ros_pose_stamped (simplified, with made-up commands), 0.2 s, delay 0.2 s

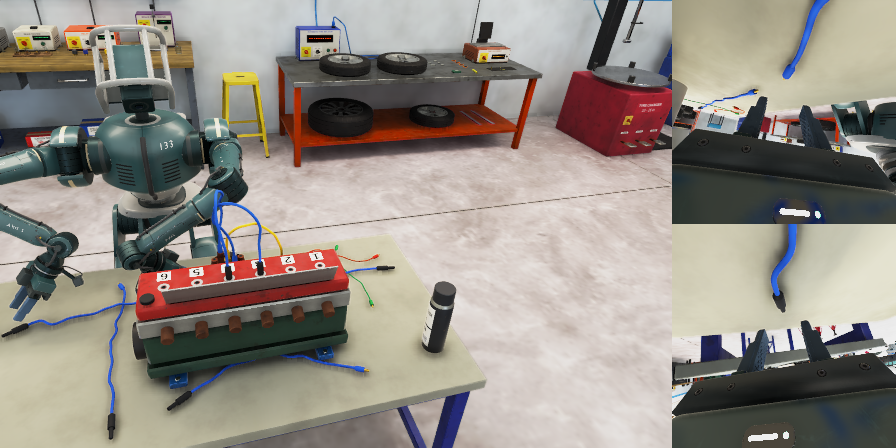R 406 -349 68, 26 -64 -72, 93 38 0, 46. L 351 78 69, -40 58 -71, -83 -56 0, 46. Base. Camera 1485 161 954, -80 26 -54, 28 96 5
right_pose: {position: {x: 0.4057, y: -0.3487, z: 0.0680}, orientation: {x: 0.518, y: 0.769, z: -0.208, w: 0.312}}
right_gripper: {position: 0.0464}
left_pose: {position: {x: 0.3506, y: 0.0779, z: 0.0689}, orientation: {x: -0.818, y: 0.432, z: 0.337, w: 0.176}}
left_gripper: {position: 0.0462}
base: {forward: 0.0000, left: 0.0000, turn_left: 0.000}

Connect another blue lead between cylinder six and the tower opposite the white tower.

right_pose: {position: {x: 0.4062, y: -0.3505, z: 0.0548}, orientation: {x: 0.517, y: 0.767, z: -0.209, w: 0.317}}
left_pose: {position: {x: 0.3519, y: 0.0774, z: 0.0569}, orientation: {x: -0.818, y: 0.433, z: 0.335, w: 0.176}}
base: {forward: -0.0002, left: 0.0002, turn_left: 0.000}
